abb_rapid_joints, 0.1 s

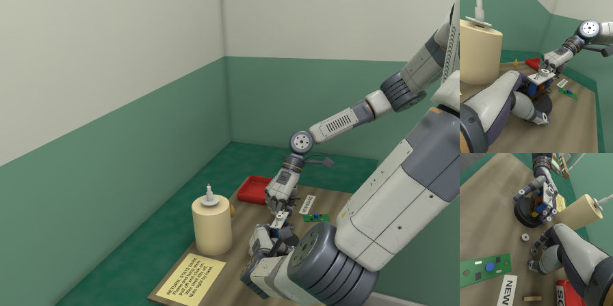R joints 27 39 -58 78 82 -43 -61, 475 -178 23, 2 -1 -100, 28 96 0, 20, tips 15 22 124, 14 71 125, 7 43 74, -10 40 66, -22 39 59. L joints 33 19 -84 53 -5 34 101, 439 -57 36, -34 -80 -50, -85 49 -20, 81, tips 16 0 126, 20 -90 128, 5 -103 126, -13 -106 122, -27 -97 106. Torso joints 868. Base. Camera 181 748 696, 40 -81 -43, -91 -42 -6
T_ROB_R: MoveAbsJ [27.2,39.4,-57.7,77.6,81.9,-43.1,-61.4], vmax, fine, tool0;
T_ROB_R: g_MoveTo 20.0;
T_ROB_R: Set_thumb [14.5,22.2,124.3];
T_ROB_R: Set_index [14.3,71.3,125.2];
T_ROB_R: Set_middle [6.6,43.2,74.4];
T_ROB_R: Set_ring [-9.9,40.1,66.1];
T_ROB_R: Set_little [-21.6,39.4,59.4];
T_ROB_L: MoveAbsJ [33.2,19.0,-84.2,53.4,-5.0,34.4,101.0], vmax, fine, tool0;
T_ROB_L: g_MoveTo 80.9;
T_ROB_L: Set_thumb [15.5,-0.4,126.2];
T_ROB_L: Set_index [20.4,-89.6,127.9];
T_ROB_L: Set_middle [4.5,-103.0,125.5];
T_ROB_L: Set_ring [-13.1,-105.9,121.7];
T_ROB_L: Set_little [-27.4,-97.4,105.9];
Set_torso [868.0];
Set_base [0.0,0.0,0.0];

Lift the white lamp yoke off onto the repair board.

T_ROB_R: MoveAbsJ [28.1,40.8,-58.7,80.1,81.3,-43.4,-58.9], vmax, fine, tool0;
T_ROB_R: g_MoveTo 23.6;
T_ROB_R: Set_thumb [13.5,19.2,124.3];
T_ROB_R: Set_index [14.3,73.3,126.2];
T_ROB_R: Set_middle [6.5,43.2,74.5];
T_ROB_R: Set_ring [-9.9,40.2,66.4];
T_ROB_R: Set_little [-21.0,39.4,58.6];
T_ROB_L: MoveAbsJ [33.5,19.4,-84.5,53.9,-5.0,34.1,101.5], vmax, fine, tool0;
T_ROB_L: g_MoveTo 67.8;
T_ROB_L: Set_thumb [16.5,-0.4,126.2];
T_ROB_L: Set_index [20.4,-89.6,128.9];
T_ROB_L: Set_middle [4.5,-102.0,125.5];
T_ROB_L: Set_ring [-13.1,-104.9,121.7];
T_ROB_L: Set_little [-27.5,-96.4,105.9];
Set_torso [867.2];
Set_base [0.0,-0.1,0.0];
